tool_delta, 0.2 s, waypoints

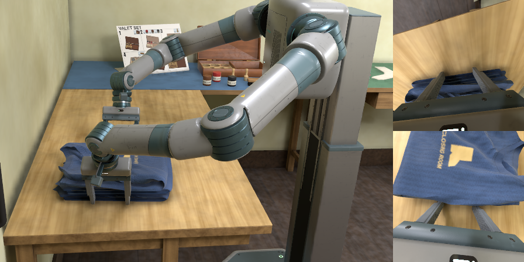R -234 690 1483, 3 91 -42, -100 0 -6, 88. L -215 689 1167, -2 91 42, -100 0 -5, 88. Base. Camera 710, 2 37 93, 100 -5 0

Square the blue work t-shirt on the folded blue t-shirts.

R503500501 L498500501500500500500 B500500500
